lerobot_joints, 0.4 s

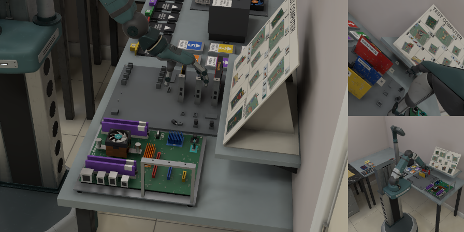R joints -90 40 105 -12 0, 47 631 124, 0 17 -98, 0 98 17, 96, tips 16 -12 123, 24 106 124, 6 106 125. Torso joints 624. Base. Camera 1423 787 1040, -79 -11 -60, -15 99 2
{"j1.pos": -89.9, "j2.pos": 39.9, "j3.pos": 104.7, "j4.pos": -11.6, "j5.pos": -0.1, "grip.pos": 100, "thumb_x.pos": 15.6, "thumb_y.pos": -12.2, "thumb_z.pos": 123.1, "index_x.pos": 24.0, "index_y.pos": 105.5, "index_z.pos": 124.4, "middle_x.pos": 6.2, "middle_y.pos": 106.4, "middle_z.pos": 125.4, "t1.pos": 624.1, "forward.pos": 0.0, "left.pos": 0.0, "turn_left.pos": 0.0}

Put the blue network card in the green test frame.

{"j1.pos": -89.8, "j2.pos": 39.9, "j3.pos": 104.7, "j4.pos": -11.6, "j5.pos": -0.1, "grip.pos": 99, "thumb_x.pos": 15.5, "thumb_y.pos": -12.5, "thumb_z.pos": 123.2, "index_x.pos": 24.2, "index_y.pos": 105.6, "index_z.pos": 124.5, "middle_x.pos": 6.1, "middle_y.pos": 105.8, "middle_z.pos": 125.4, "t1.pos": 624.1, "forward.pos": -96.3, "left.pos": 0.1, "turn_left.pos": -0.1}
